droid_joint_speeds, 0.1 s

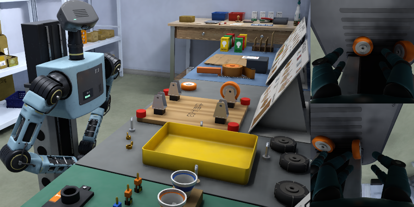R joints -22 31 -58 105 18 -80 148, 17 -111 366, -41 0 -91, 0 -100 0, 44, tips 19 -30 131, 19 30 131, -19 30 131, -19 -30 131. L joints -27 21 -66 96 -9 -71 160, -4 46 342, -15 0 -99, 0 -100 0, 85, tips 18 51 131, 19 -51 131, -19 -51 131, -19 51 131. Torso joints 453. Base. Camera 908 -1180 1316, -36 87 -34, 92 38 -1

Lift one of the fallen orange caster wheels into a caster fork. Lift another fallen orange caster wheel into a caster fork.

[0.19, -0.42, -0.22, -0.59, -0.13, 0.01, -0.16, 0.60, 0.000, 0.000, 0.000, 0.000, 0.000, 0.000, 0.000, 0.000, 0.000, 0.000, 0.000, 0.000, 0.03, -0.24, 0.10, -0.67, -0.05, 0.45, -0.04, 0.24, 0.000, 0.000, 0.000, 0.000, 0.000, 0.000, 0.000, 0.000, 0.000, 0.000, 0.000, 0.000, -0.003, 0.000, 0.000, 0.00]
